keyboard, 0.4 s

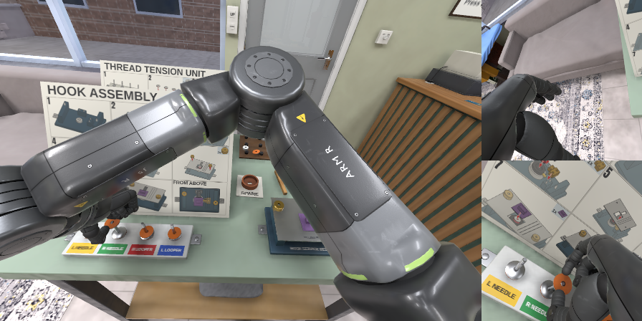R -237 361 200, -4 100 -1, -2 1 100, 11, tips 17 28 107, 18 65 108, 6 44 67, -10 42 60, -22 40 55. L -488 105 37, 0 100 0, 48 0 -88, 96, tips 15 12 123, 21 -106 124, 4 -106 125, -13 -107 122, -28 -104 102. Base. Head -29 32. Camera 417, 5 64 77, 100 -8 0

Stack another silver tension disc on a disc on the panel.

R> f29 x5
